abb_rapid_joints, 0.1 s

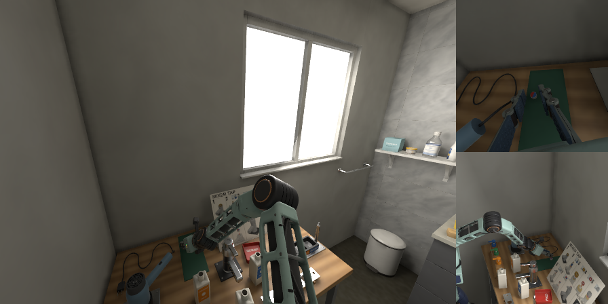R joints 33 54 41 110 11 -20 132, 689 68 69, 72 25 -64, 32 -95 -2, 32. Torso joints 402. Base. Camera 7 101 728, 90 -35 -26, -36 -93 0
MoveAbsJ [32.6,53.5,40.7,110.3,10.8,-20.4,131.9], vmax, fine, tool0;
g_MoveTo 32.4;
Set_torso [402.0];
Set_base [0.0,0.0,0.0];

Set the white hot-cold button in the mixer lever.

MoveAbsJ [32.1,54.4,40.5,109.7,10.8,-20.7,131.7], vmax, fine, tool0;
Set_base [0.2,0.0,0.0];
